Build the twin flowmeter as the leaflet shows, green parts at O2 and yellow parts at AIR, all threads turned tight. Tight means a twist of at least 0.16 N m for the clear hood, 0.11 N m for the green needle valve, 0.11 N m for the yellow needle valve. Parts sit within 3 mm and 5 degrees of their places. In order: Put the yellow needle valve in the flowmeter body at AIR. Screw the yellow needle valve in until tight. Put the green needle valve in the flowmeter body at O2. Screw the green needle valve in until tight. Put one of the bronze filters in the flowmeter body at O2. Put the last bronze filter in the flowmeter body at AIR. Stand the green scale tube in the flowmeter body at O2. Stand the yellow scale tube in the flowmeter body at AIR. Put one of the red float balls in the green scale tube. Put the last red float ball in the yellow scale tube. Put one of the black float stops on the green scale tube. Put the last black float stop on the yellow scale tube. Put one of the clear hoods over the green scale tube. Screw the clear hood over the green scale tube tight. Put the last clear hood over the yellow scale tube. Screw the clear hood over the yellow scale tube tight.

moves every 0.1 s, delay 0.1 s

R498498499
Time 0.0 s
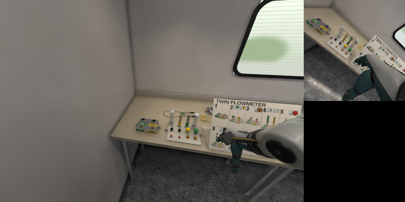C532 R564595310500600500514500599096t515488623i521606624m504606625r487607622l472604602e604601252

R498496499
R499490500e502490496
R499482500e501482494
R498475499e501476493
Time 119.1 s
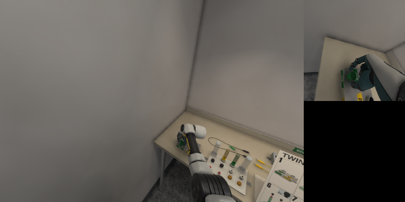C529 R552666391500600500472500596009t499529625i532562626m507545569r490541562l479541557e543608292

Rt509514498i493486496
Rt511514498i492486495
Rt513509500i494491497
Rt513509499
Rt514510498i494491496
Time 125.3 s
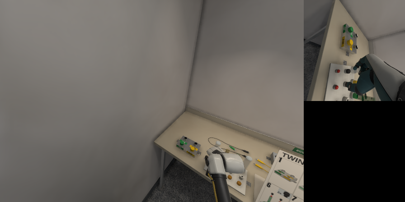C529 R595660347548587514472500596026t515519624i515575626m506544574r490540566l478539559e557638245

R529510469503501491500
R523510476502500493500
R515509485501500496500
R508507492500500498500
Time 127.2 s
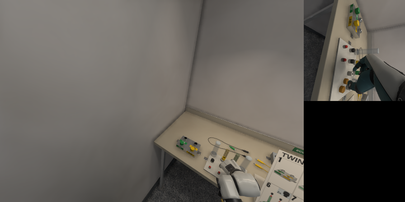C529 R608665336558580511482500598019t515523624i515571625m506544573r490540566l479539559e562639233

R503497503500517500500t500506499i501493499m500500499r500500499l500500499
R503498503500518499500t500498501i500502501m500500501r500500501l500500501
R503498503500518499500
R503498503500518500500
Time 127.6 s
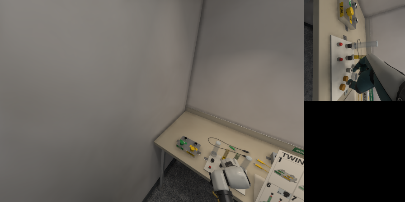C529 R609665337559580496508500600017t515525624i515569626m506543574r490540566l478539560e556639241

R504498503500518500500
R504498502500519499500
R503498502500519499500
R503498503500518500500
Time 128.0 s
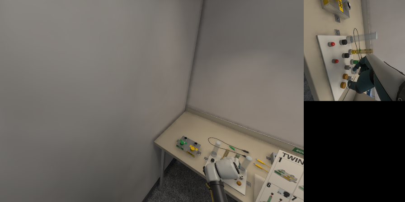C529 R611665337556580480535500594019t515523625i515570626m506543574r490540566l478539560e553637250

R504499502500518500500
R504499502500518499500
R504499502499518499500
R504498502500518500500
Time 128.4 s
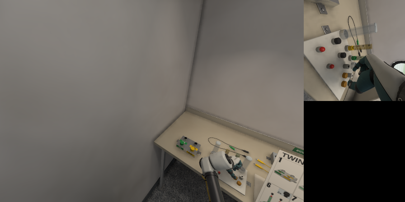C529 R613665337549580465558500581019t515523625i515570626m506543574r490540566l478539560e552634259

R505499502500517500500
R505500502500516500500
R504500501500513500500
R502499500500509500500
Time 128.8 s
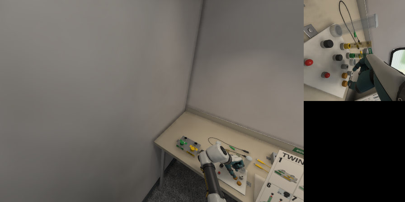C529 R615666338539580455575500566019t515523625i515570626m506543574r490540566l478539560e554629268

R501500499500505499500
R500505498500502499500
R500509497500501500500
R501512497
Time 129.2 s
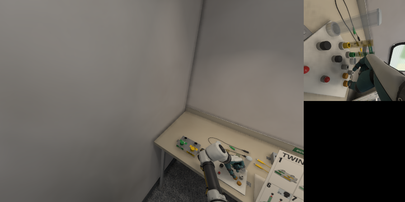C529 R616669337537580453579500562019t515523625i515570626m506543574r490540566l478539560e554628269

R501512497
R501510497
R500506498
R500502498
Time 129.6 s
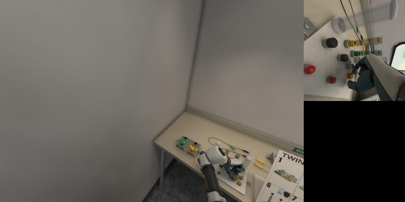C529 R617673337537580453579500562019t515523625i515570626m506543574r490540566l478539560e554628269

hold
hold
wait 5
Rt500506500i500493500
hold
